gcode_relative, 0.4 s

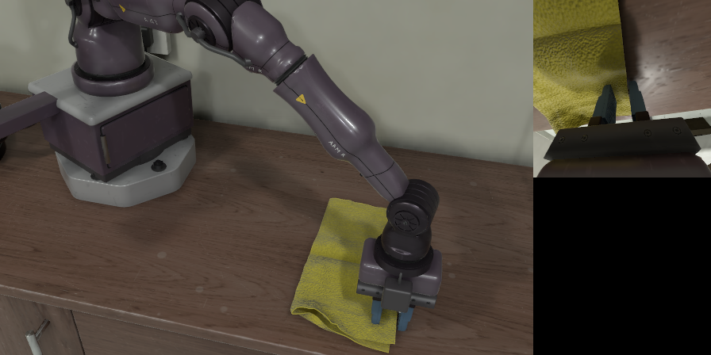R 538 1 815, 1 1 -100, 91 41 2, 23. Camera 700 -470 1392, -50 62 -61, 77 64 2

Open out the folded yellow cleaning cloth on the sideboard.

G91 G1 X-7.9 Y-3.0 Z0.2 A0.0 B0.0 C0.0 S6.0
